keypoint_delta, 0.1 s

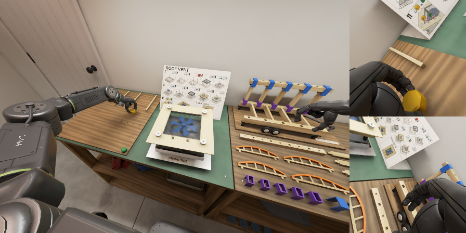R 478 306 291, 2 100 -1, -34 2 94, 40, tips 12 13 104, 20 66 105, 5 66 106, -8 34 56, -18 33 50. L -277 486 586, 0 100 1, -54 1 -84, 30, tips 13 -18 104, 20 -59 106, 6 -60 105, -8 -34 49, -18 -33 44. Base. Camera 540, 0 68 73, 100 0 0

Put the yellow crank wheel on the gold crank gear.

R500500500498500504501500495t500500501i500500501m500500500r500500500l500500500 L550464447504499515496500485t501488498i499506499m500505499r500499499l500499499 B500500500
